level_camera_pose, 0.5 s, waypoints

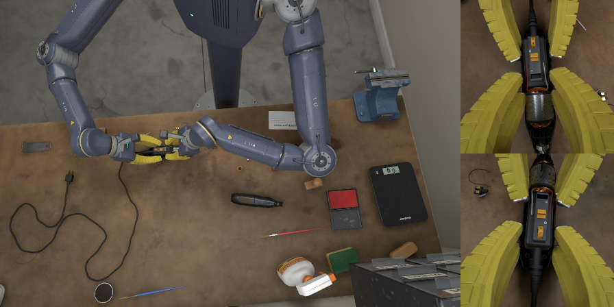R -274 966 237, 70 71 5, 7 0 -100, 37. L -219 950 241, -63 77 -4, -8 -1 100, 31. Camera 991, 0 97 23, 100 0 0
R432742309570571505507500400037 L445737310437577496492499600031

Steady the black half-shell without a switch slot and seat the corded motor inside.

R432742309570571505507500400030 L445738310440580497492498600022
